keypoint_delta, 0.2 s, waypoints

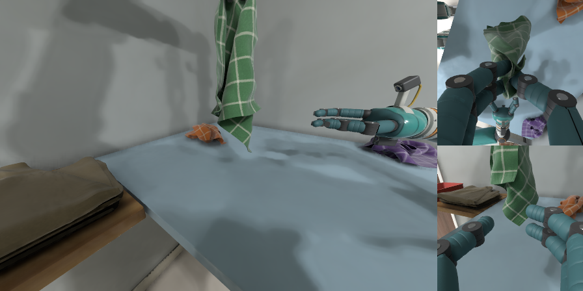R 225 67 301, -98 1 18, 18 1 98, 35, tips 0 -27 145, 12 25 147, -12 25 147. L 33 -162 348, 1 100 0, 18 0 98, 0, tips 0 6 146, 12 -5 147, -12 -5 148. Base. Head 10 22. Camera 172, 0 38 93, 100 0 0

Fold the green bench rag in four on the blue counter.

R500500500500500496501500505t500500500i500500500m500500500 L500500500t500470480i500525485m500526485
